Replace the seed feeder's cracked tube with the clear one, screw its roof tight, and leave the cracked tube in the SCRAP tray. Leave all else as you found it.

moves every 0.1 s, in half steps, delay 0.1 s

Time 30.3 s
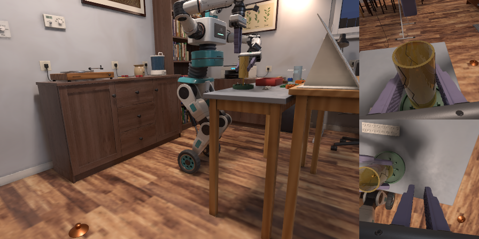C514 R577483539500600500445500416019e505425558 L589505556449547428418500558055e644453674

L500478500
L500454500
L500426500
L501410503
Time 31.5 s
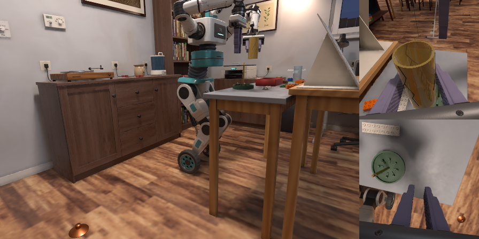C514 R577483539500600500445500416019e505425558 L615479573483547413402499519055e639393685

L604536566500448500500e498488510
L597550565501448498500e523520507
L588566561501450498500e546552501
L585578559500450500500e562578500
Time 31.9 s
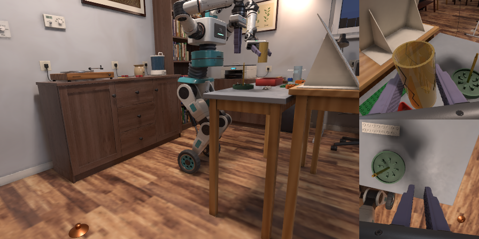C514 R577483539500600500445500416019e505425558 L638487588517547413402500481055e644396687

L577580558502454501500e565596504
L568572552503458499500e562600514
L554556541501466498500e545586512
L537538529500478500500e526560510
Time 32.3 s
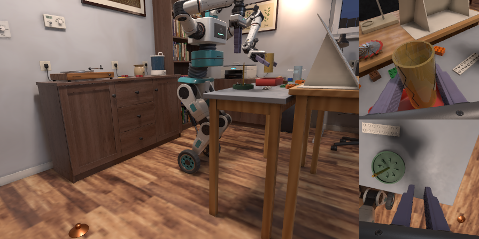C514 R578483539500600500445500416019e505425558 L654503601545548424414500449055e656416689

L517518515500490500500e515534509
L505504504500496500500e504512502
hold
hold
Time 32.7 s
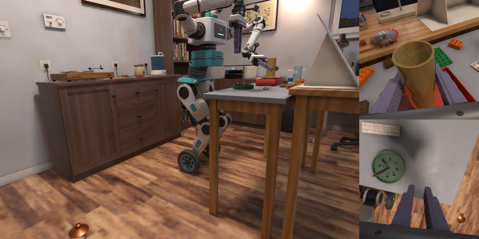C514 R577483539500600500445500416019e505425558 L658507603550547428418500443055e658420690

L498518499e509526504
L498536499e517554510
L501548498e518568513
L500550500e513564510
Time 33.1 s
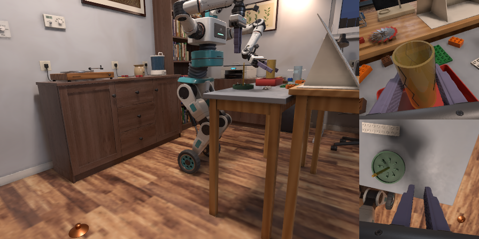C514 R577483539500600500445500416019e505425558 L658512603550547428418500443055e661430692

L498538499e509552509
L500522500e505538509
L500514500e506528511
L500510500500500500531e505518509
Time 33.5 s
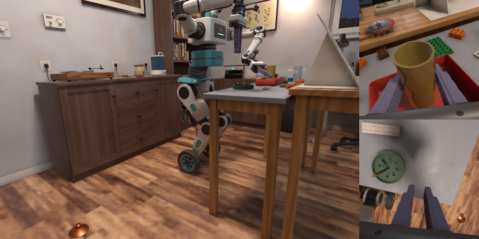C514 R578483539500600500445500416019e505425558 L658520603551547428418500443055e662439694

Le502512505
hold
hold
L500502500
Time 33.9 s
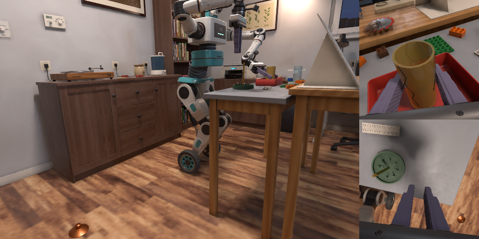C514 R577483539500600500445500416019e505424558 L658520603551547428418500443067e663441694

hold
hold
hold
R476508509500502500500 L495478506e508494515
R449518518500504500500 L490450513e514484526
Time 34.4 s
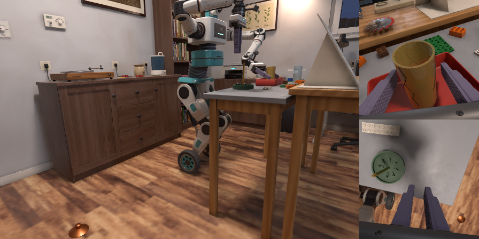C514 R577483539500600500445500416019e503426558 L658520603550547428418500443086e663440696

R424526531500506500500 L486422520
R405532537500508500500 L485406524
R395536541500508500500 L492398527500498500500
R393538540502508501500 L501396531500496500500
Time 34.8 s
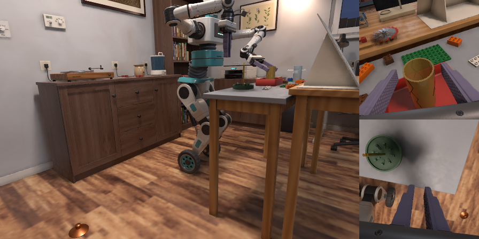C514 R559490546500600500441500419019e484435566 L655502608550547428418500443086e666428703

R397546540502510501500e412562569 L518406533500492500500
R406552540502510501500 L534420531500490500500
R420562538501508503500 L535440525498490499500
R433572535501508503500 L526460519498492499500
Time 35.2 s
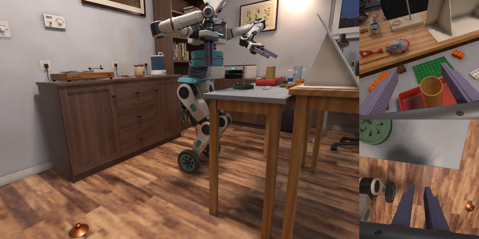C514 R537500555501600500435501424019e466447582 L659483615554547431421500438086e667416713

R445584532500508500500e457526568 L514480509
R457592531500510500500e466520559
R471602528500510500500e479510541
R482610525500508500500e490478511
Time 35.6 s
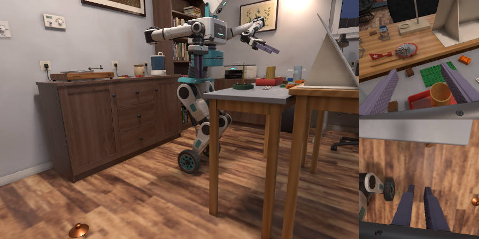C514 R526520563500600500430500428019e458452595 L662479617556547432423500436086e667415715

R489616524500508500500e505446476
R493618525500508500500e526436444
R495618524500508500500e550450422
R500620524498510499503e574470407
